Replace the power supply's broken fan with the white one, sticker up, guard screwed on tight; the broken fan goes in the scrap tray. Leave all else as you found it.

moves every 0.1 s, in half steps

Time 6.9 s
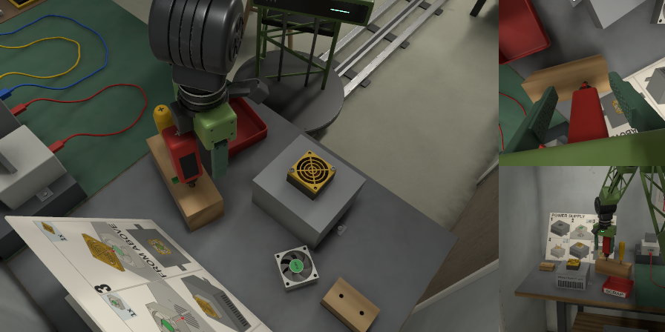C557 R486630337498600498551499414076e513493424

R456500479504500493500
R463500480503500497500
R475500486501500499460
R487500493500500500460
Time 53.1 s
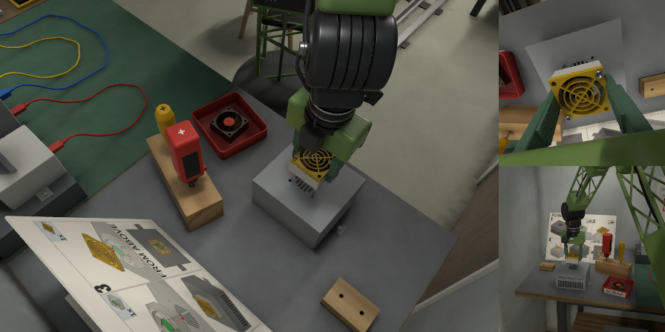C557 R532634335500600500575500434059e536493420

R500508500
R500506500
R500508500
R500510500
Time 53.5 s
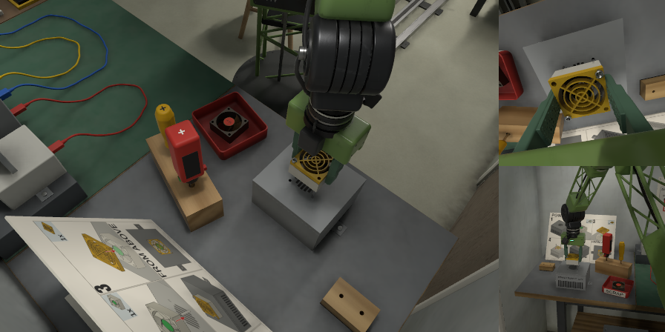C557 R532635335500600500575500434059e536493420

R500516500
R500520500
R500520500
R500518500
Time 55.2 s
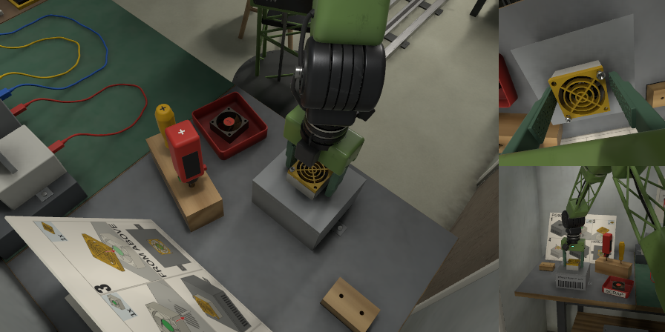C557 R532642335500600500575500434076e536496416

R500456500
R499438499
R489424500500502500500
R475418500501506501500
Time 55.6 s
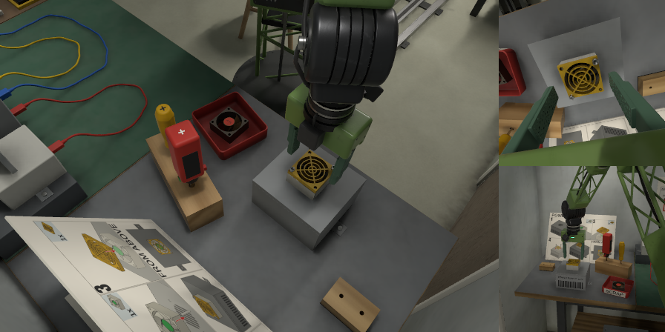C557 R531629335500600500575500434076e535491423

R452422500501510501500
R434430495500516500500
R418442497500520500500
R412452497500520500500
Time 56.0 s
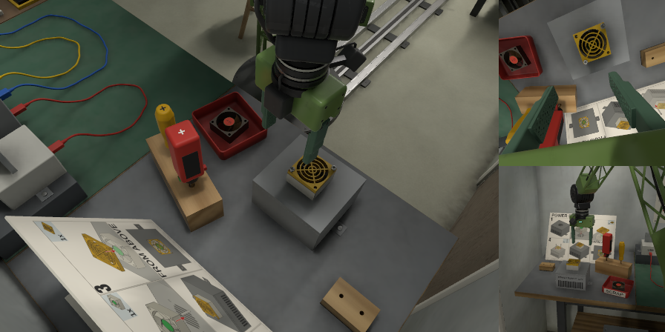C557 R517613334500600500567500426076e529486430

R407462497500522500500
R402468498500522500500
R402474498500518500500
R404482497500514500500
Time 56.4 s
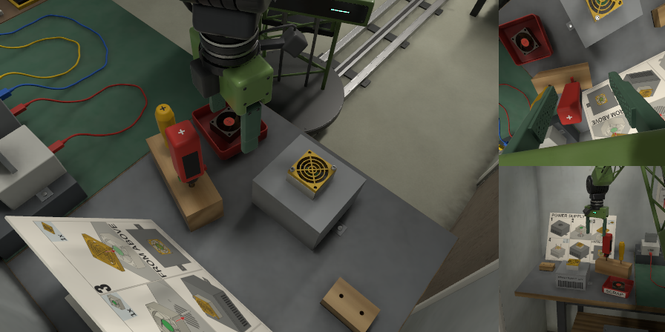C557 R496605334501600500555500416076e519486432

R414492495499508501500
R431502498500504503500
R455506500
R476512498500500500500
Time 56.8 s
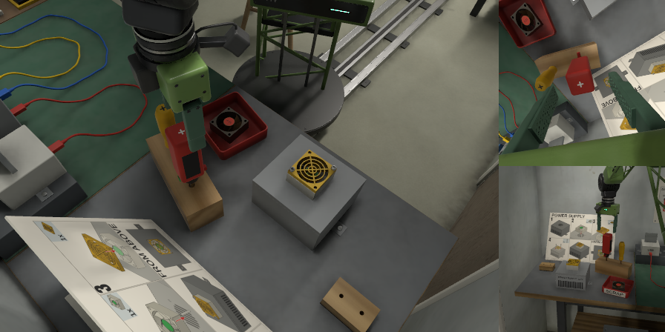C557 R480605333500600500551500414076e511488431

R489508500
hold
hold
hold
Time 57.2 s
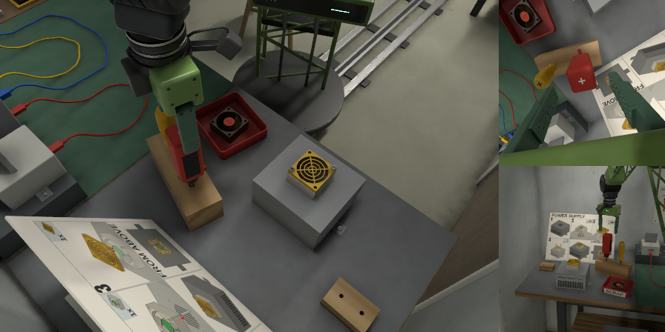C557 R479606333500600500551500414076e510489430

R501508499
R503518500
R503536500
R503550503
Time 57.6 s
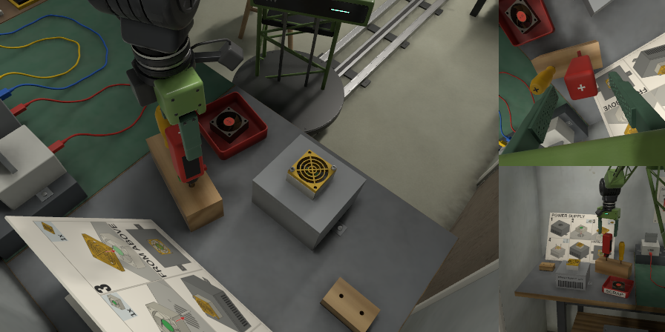C557 R479612333500600500551500414076e510490429

R501564501
R501570501
R500564500
R500550500
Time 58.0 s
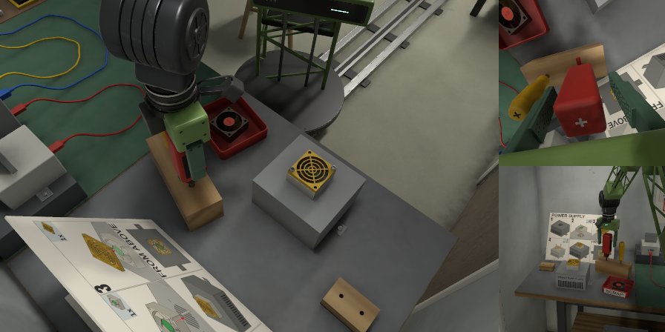C557 R480626333500600500551500414076e508495423

R500534500
R500520500500500500460
R500508500500500500460
R500502500500500500460
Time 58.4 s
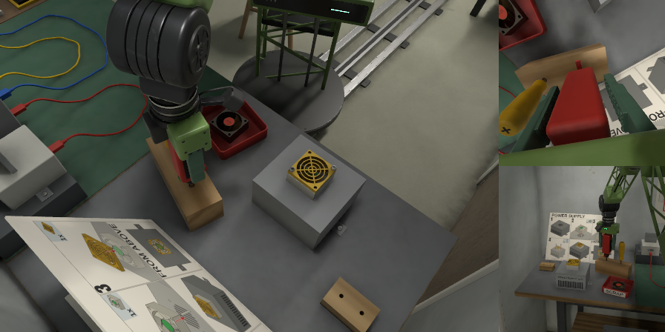C557 R480630333500600500551500414056e507497421

R500502500500500500469
hold
hold
hold
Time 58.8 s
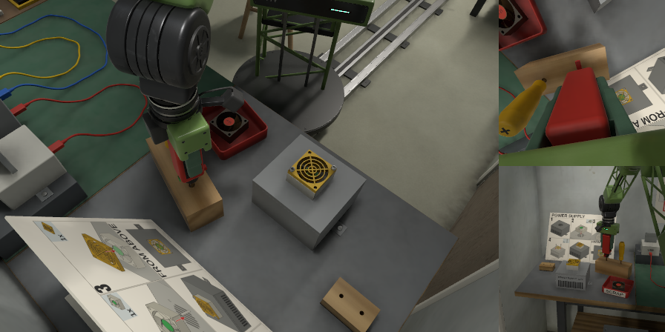C557 R480630333500600500551500414041e507497421

hold
R500490500
R500476500
R500450500
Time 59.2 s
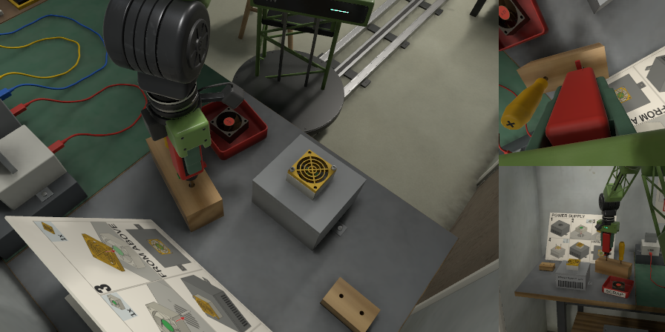C557 R480627333500600500551500414041e508496422

R500428500
R500412500
R501408499
R506416500
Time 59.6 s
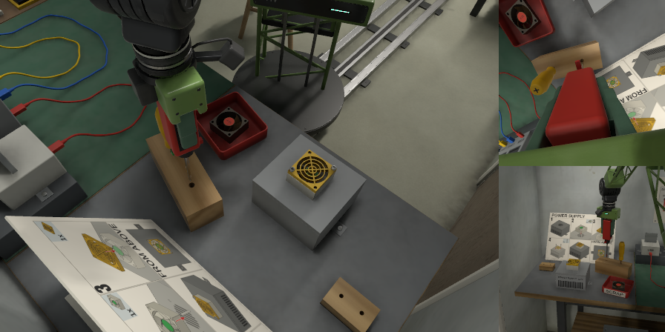C557 R480608333500600500551500414041e510490429

R516430502
R541442502
R568450500
R591460501501500499500
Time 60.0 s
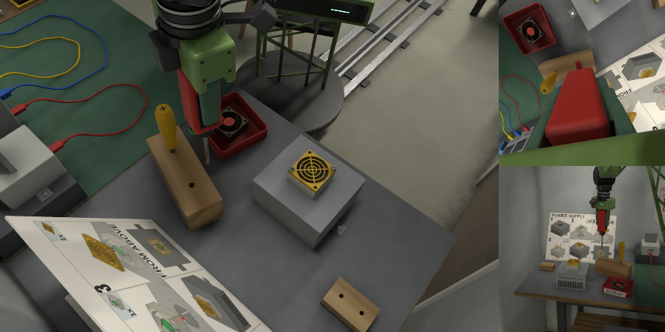C557 R491596333500600500551500414041e516485434

R600470502
R605480501
R606486502
R592496502500500497500
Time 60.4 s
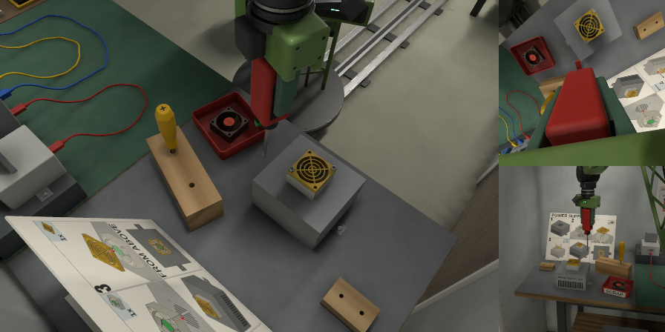C557 R514592334500600501551500414041e527482438

R575504502
R548508500
R527508499
R508506500
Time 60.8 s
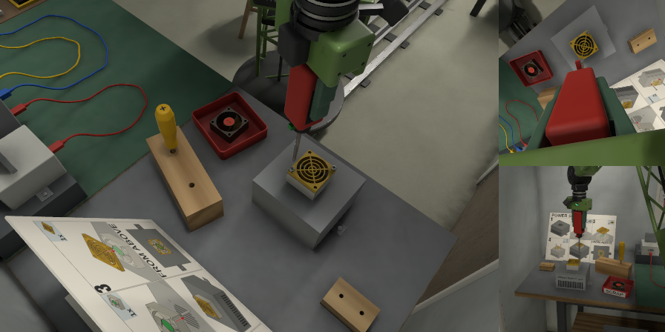C557 R523594334502600501551500414041e532481438

hold
hold
hold
R499508501
R500516503
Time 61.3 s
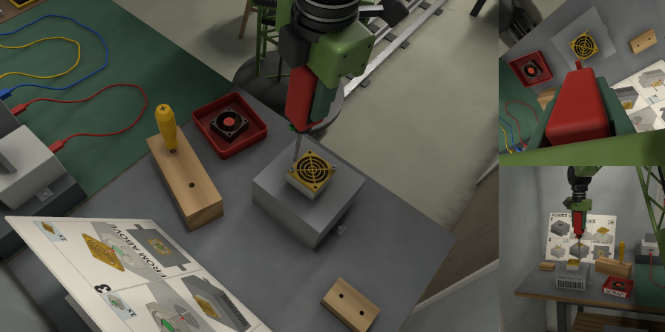C557 R523595334502600501551500414041e532481437

R500518500
R500514500
R500512500
R500510500
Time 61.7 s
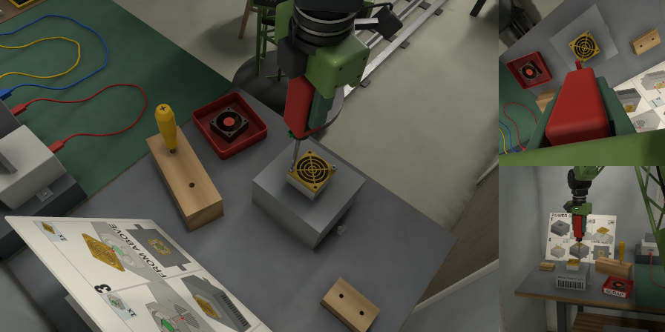C557 R523599334502600501551500414041e532482436

R500510500
R500510500
R500508500
R500510500
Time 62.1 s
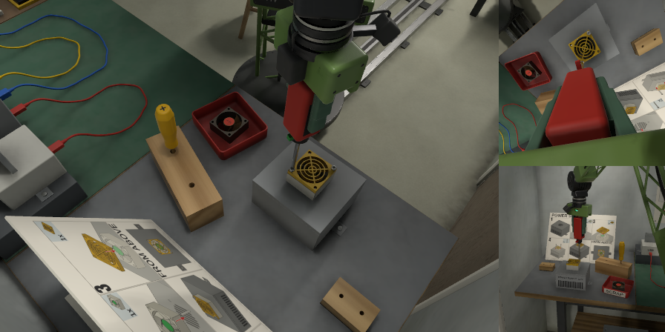C557 R523601334501600501551500414041e532483435

R500514500
R500516500
hold
hold
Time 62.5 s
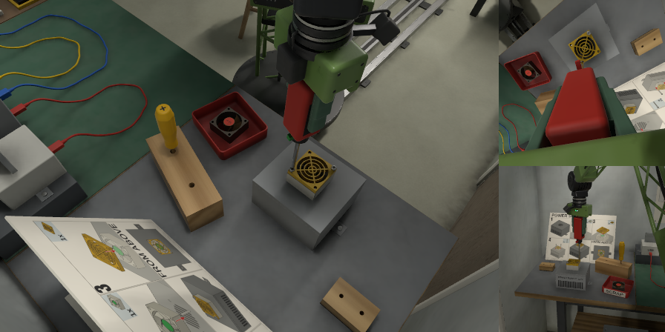C557 R523601334501600500551500414041e532483435

hold
hold
hold
hold
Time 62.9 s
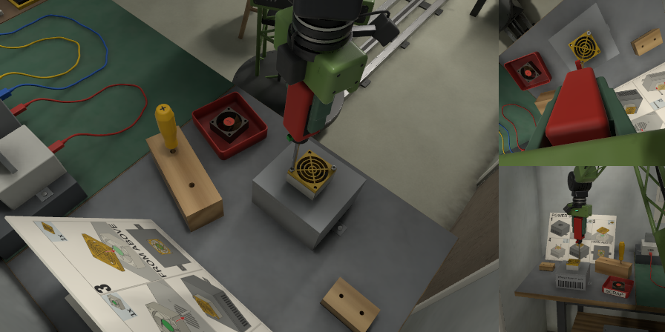C557 R523601334502600500551500414041e532483435

hold
R500516500
hold
hold
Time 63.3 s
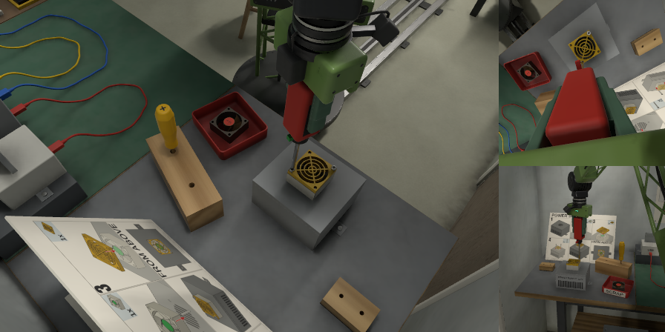C557 R523601334502600500551499414041e532483435

hold
hold
hold
hold
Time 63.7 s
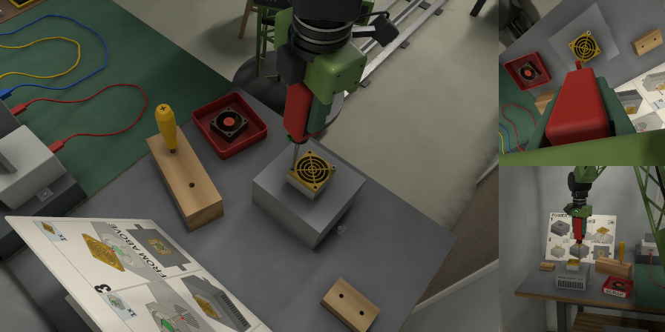C557 R523601334502600500551499414041e532483435

hold
hold
R500514500
hold
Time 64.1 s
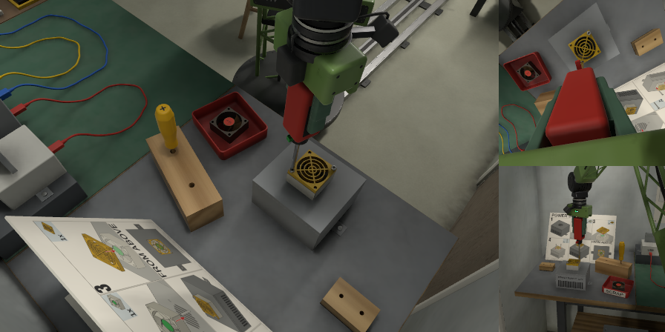C557 R523602334502600500551499414041e532483435

hold
R501514499
hold
hold
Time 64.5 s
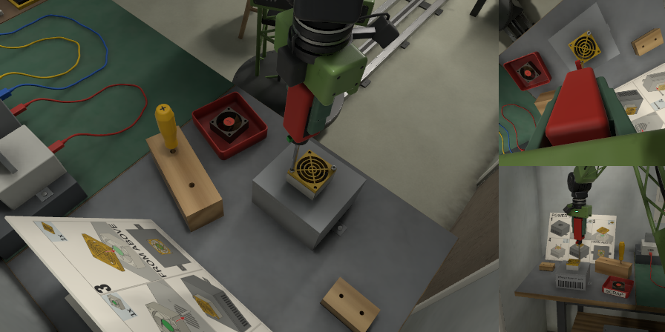C557 R524602334501600501551500414041e532483435

R500514500
hold
hold
hold
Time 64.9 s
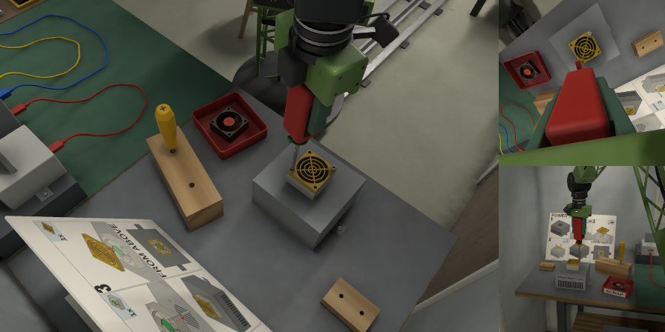C557 R524602334501600501553500415041e532483435

hold
R500504500
R500492500
R503478500
R511464500
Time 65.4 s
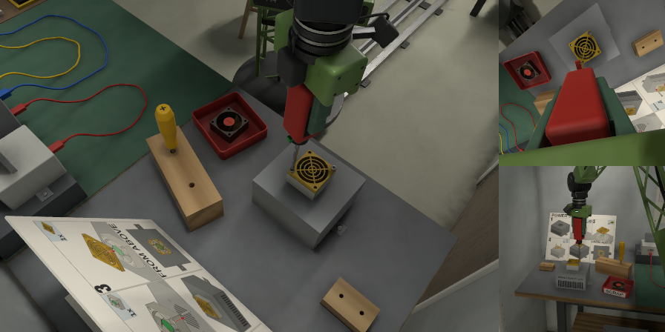C557 R524602334501600501552500415041e532483435

R535454502
R562448506
R569478507
R565510500
